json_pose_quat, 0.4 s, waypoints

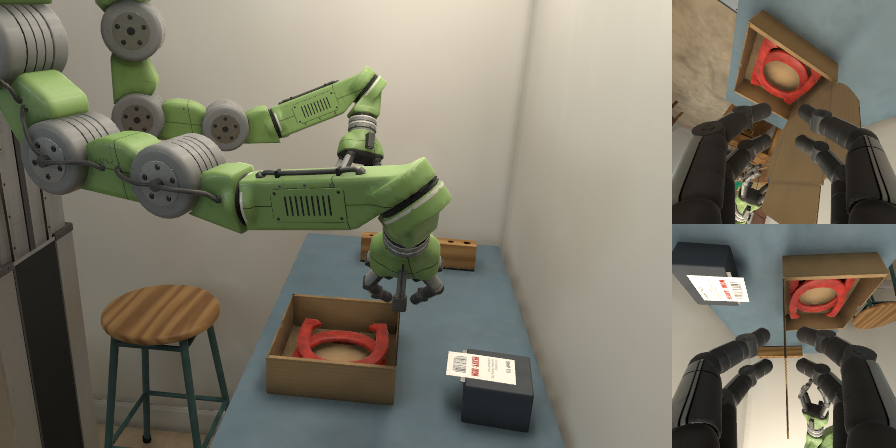R 636 -165 267, -1 66 -75, -100 -1 1, 25, tips 18 -21 146, 18 21 147, -18 21 147, -18 -21 147. L 531 196 275, 1 -56 -83, 86 42 -27, 25, tips 18 21 147, 18 -20 147, -18 -21 147, -18 20 147. Base. Camera 640 -1012 670, -12 93 -35, 99 13 3
{"right": {"position": [0.636, -0.165, 0.267], "rotation": [0.245, -0.663, 0.661, 0.250], "gripper": 0.025, "thumb": [0.018, -0.021, 0.146], "index": [0.018, 0.021, 0.147], "middle": [-0.018, 0.021, 0.147], "ring": [-0.018, -0.021, 0.147]}, "left": {"position": [0.531, 0.196, 0.275], "rotation": [0.151, 0.475, 0.830, -0.250], "gripper": 0.025, "thumb": [0.018, 0.021, 0.147], "index": [0.018, -0.020, 0.147], "middle": [-0.018, -0.021, 0.147], "ring": [-0.018, 0.020, 0.147]}, "base": [0.000, 0.000, 0.000]}

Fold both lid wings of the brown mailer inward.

{"right": {"position": [0.637, -0.165, 0.267]}, "left": {"position": [0.592, 0.246, 0.303], "rotation": [0.203, 0.590, 0.740, -0.252], "gripper": 0.026, "index": [0.018, -0.021, 0.147], "ring": [-0.018, 0.021, 0.147]}}
